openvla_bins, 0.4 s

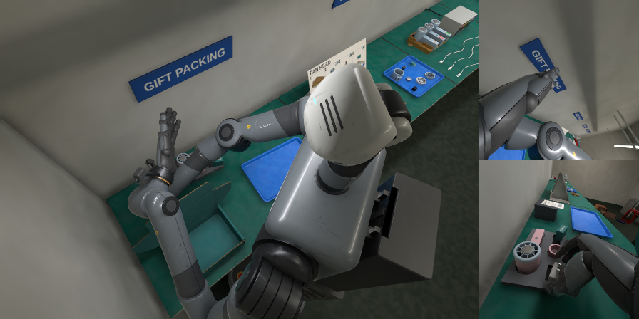R -239 67 1105, -14 12 98, 95 -26 17, 53, tips 17 12 124, 27 82 125, 6 82 124, -13 40 67. L -126 -84 677, 80 -59 10, 53 63 -57, 28, tips 58 -103 74, 33 -143 96, 6 -153 101, -22 -144 97. Base. Camera 1838, 2 -50 -87

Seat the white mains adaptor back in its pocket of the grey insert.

128 129 132 128 128 128 142 128 128 128 128 128 128 128 128 128 128 128 128 128 128 128 128 128 128 75 128 128 128 128 128 128 128 128 128 128 128 128 128 128 128
